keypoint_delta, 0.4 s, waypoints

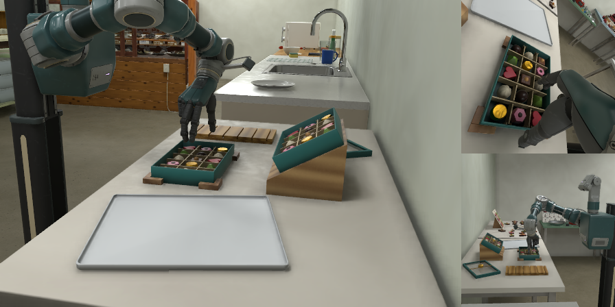R -67 282 1118, 0 100 0, -45 0 -89, 96, tips 15 -11 123, 24 106 124, 6 105 125, -10 41 66, -21 39 59. Base. Camera 352, 1 29 96, 100 -3 0

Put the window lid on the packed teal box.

R507499503490500490510500512t500510501i500486501m500490500r500500500l500501500
